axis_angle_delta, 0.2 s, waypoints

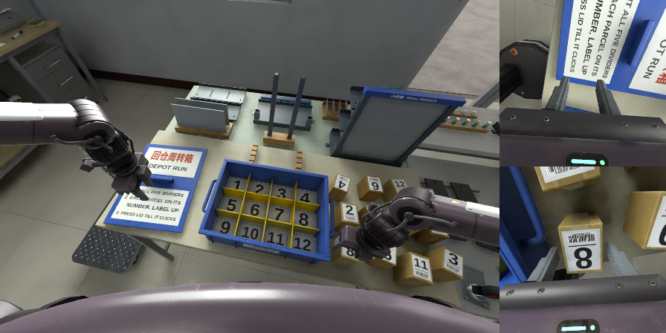R 279 -309 859, 0 0 -100, -32 -95 0, 71. L 433 324 963, 0 0 -100, 100 0 0, 40. Base. Head 0 54. Camera 128 0 1513, 58 0 -81, 0 -100 0

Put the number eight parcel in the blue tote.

right position: -0.1 0.0 -0.3; rotation: 0.02 0.27 0.96 0.5
left position: 0.0 0.0 0.0
base: 0.0 0.0 0.0
